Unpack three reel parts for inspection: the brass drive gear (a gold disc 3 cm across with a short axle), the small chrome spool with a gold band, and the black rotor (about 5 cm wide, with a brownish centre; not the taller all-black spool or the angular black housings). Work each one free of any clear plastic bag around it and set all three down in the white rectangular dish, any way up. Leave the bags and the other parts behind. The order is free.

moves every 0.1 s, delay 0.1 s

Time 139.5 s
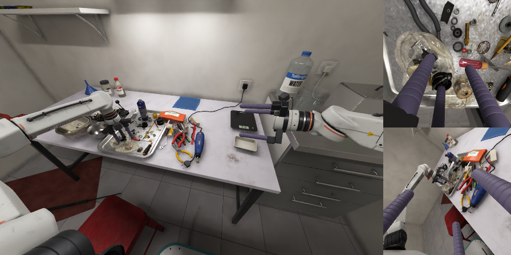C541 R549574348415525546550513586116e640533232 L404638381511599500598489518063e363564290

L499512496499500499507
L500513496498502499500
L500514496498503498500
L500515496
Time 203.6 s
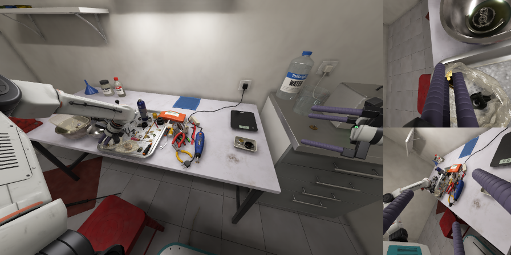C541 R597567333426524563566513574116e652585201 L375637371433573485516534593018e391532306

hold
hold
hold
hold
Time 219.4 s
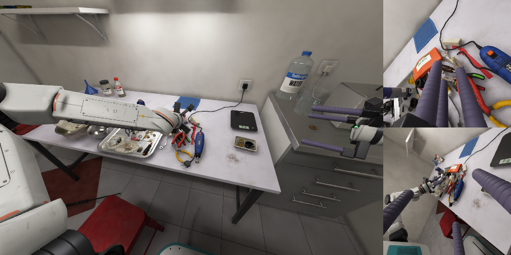C541 R597567333426524563566513574116e651585201 L490604384521558579577540450030e388535307

L446501502497495501500e463524473
L446503500497495501500
L446504498497495501500
L448504496497495501500
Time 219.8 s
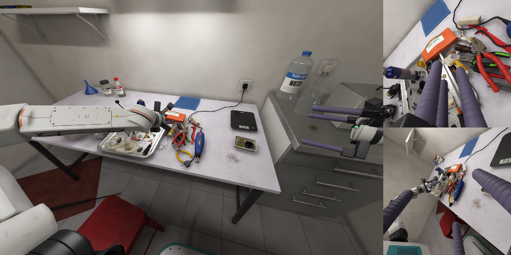C541 R597567333426524563566513574116e651585201 L464606386514561578581539455030e371547294

L450505495497495500500
L452506495497495500500
L454506496497496501500
L455505496497496501500
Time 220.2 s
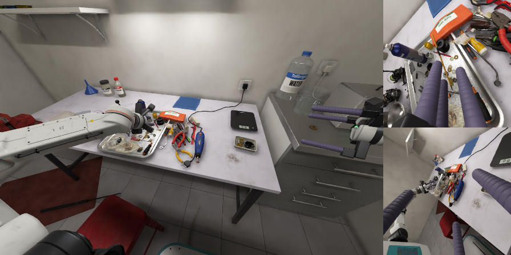C541 R597567333426524563566513574116e652585201 L443608384509565576583537459030e358566280

L453505495497495501500e491547474
L449505494497495501500
L447507494496495501500
L449510493496495501500
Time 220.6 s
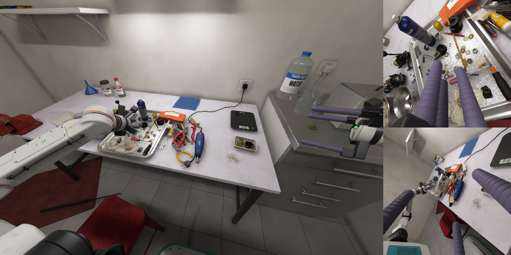C541 R597567333426524563566513574116e652585201 L422611382505568573585535462030e354590268

L452513492497495501500
L457517490497495501500
L461519489497496501500
L465520489497496501500e506524480
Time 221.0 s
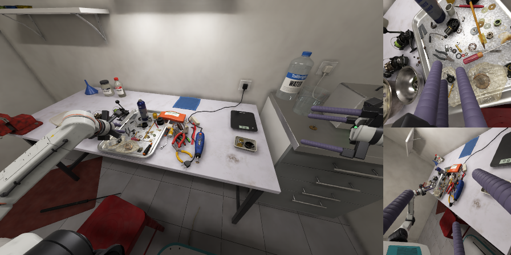C541 R597567333426524563566513574116e652585201 L403618378500572570587534465030e355605256

L469520490498496501500
L476516492498497501500
L483511493
L491504496499499500500
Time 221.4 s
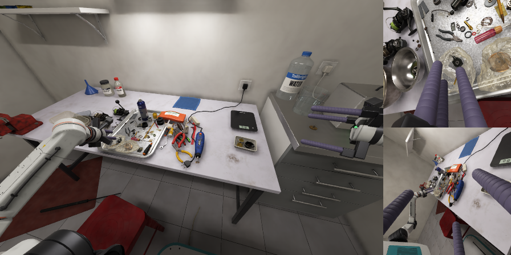C541 R597567333426524563566513574116e652585201 L390626375496574567589534468030e358614248

L497500499500499500500
hold
hold
hold
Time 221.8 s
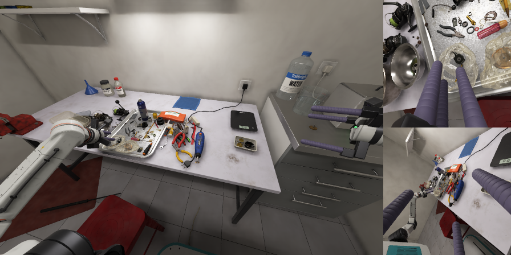C541 R597567333426524563566513574116e652585201 L389627374496574567589533469030e358615246

hold
L501499499
hold
L501499499
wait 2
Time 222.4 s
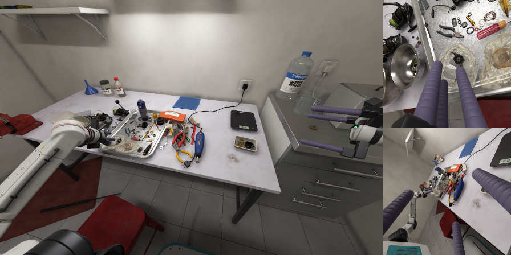C541 R597567333426524563566513574116e652585201 L389627374496574567589534469030e358615247

L499506501
L499514503
L499518503e503507499
L499517502
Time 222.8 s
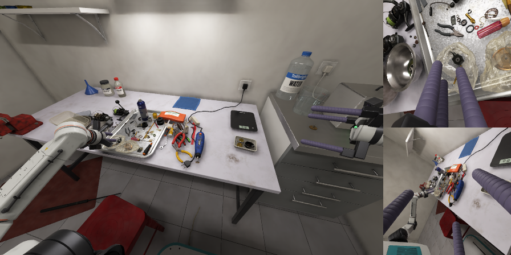C541 R597567333426524563566513574116e652585201 L389630375495574567589534469030e358616246

L499512502
L499508501
L499506500
L500506499
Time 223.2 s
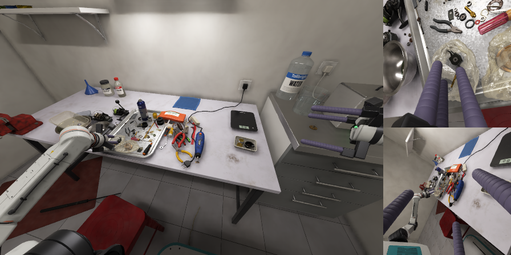C541 R597567333426524563566513574116e652585201 L389636376495574567589534469030e359617245

L500506499
L500505499
hold
L500500500
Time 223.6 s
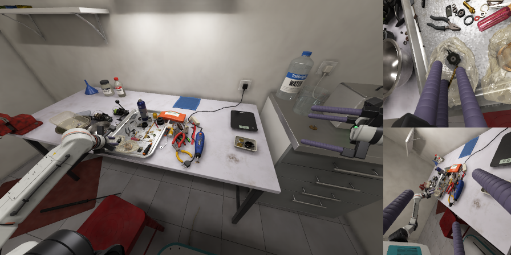C541 R597567333426524563566513574116e652585201 L389639376495574567589534469030e359618245

hold
hold
L500500499
hold
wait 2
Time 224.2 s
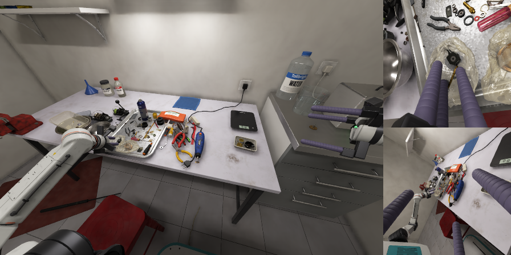C541 R597567333426524563566513574116e652585201 L389639376496574567589534469030e359618245

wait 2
L500501499
hold
L501502500500496500500e500500504
L501502501500492500500e499497508
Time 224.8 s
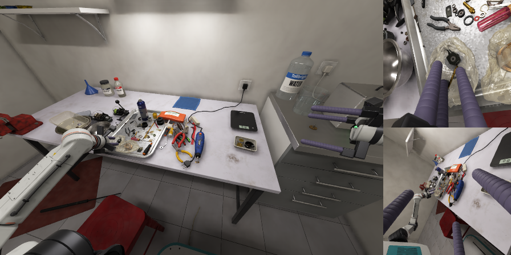C541 R597567333426524563566513574116e652585201 L389639376495574567589534470030e359618245

L501502501500488500500
L502502502499485500500
L503502502499483500500e493481524
L502502503500482500500
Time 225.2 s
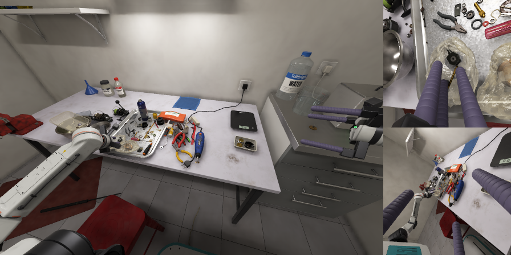C541 R597567333426524563566513574116e652585201 L390639377482574565593534487030e358615250

L502502503500481500500
L502502503499481500500
L501502503499483499500e496460533
L500502502500484499500
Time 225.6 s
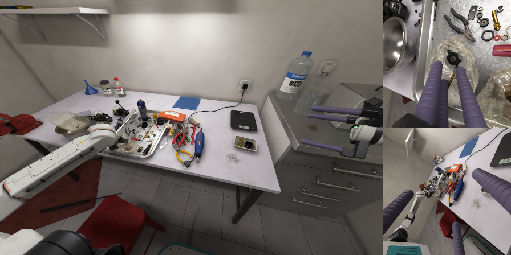C541 R597567333426524563566513574116e652585201 L391639379467574559594534510030e355601262

L500502501500486500500
L499502501500488500500
L499502501499489500500
L499502501499490499500
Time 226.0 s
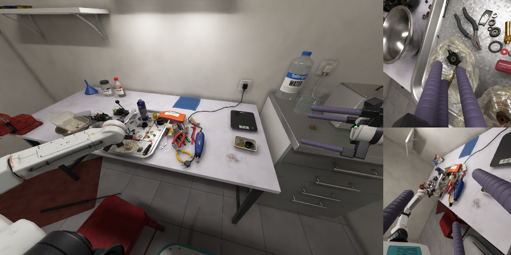C541 R597567333426524563566513574116e652585201 L391639380454574550589534532030e355582274

L500502501500492499500
hold
hold
hold
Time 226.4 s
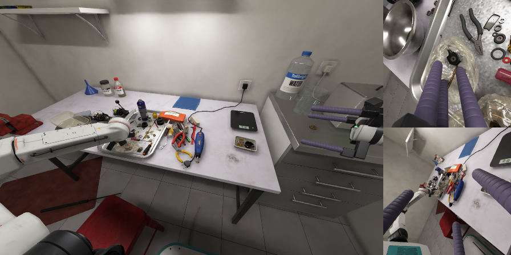C541 R597567333426524563566513574116e651585201 L391639380450574546586533539030e358567281

hold
hold
hold
hold
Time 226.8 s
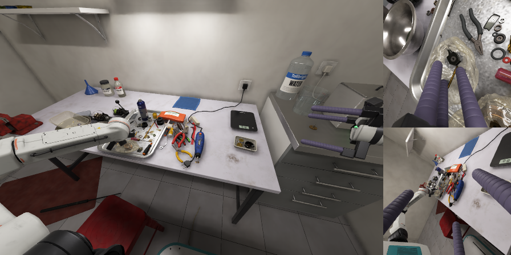C541 R597567333426524563566513574116e652585201 L391639380450574546586533539030e358567281

hold
hold
hold
L499497499
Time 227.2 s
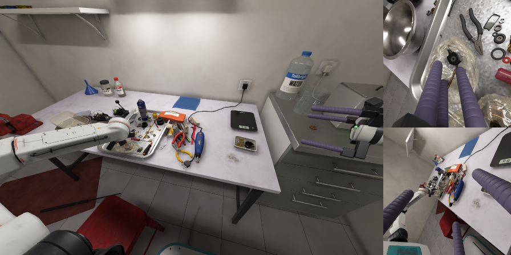C541 R597567333426524563566513574116e652585201 L391639380450574546586533539030e358567281

L500492498
L502486496
L505481494
L507477492e499504498
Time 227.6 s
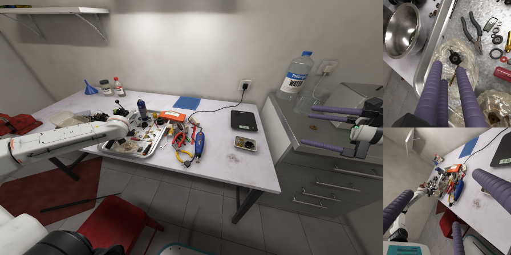C541 R597567333426524563566513574116e652585201 L392636379451574545586533539030e358568280

L509474491e499507499
L508476491e500502500
L506480493e501495501
L503488496e501494501
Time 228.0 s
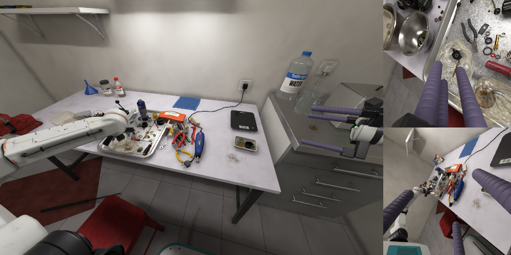C541 R597567333426524563566513574116e652585201 L395625376451574546586533539030e357571278

L501496498e502496503
Le501497502
hold
hold
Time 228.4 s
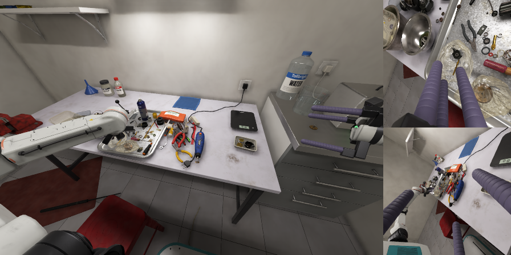C541 R597567333426524563566513574116e652585201 L396623375451574545586533539030e357570278

L501490499501502501540
L504480499503504503540e499506499
L508473499504506504540
L511470499505507504540
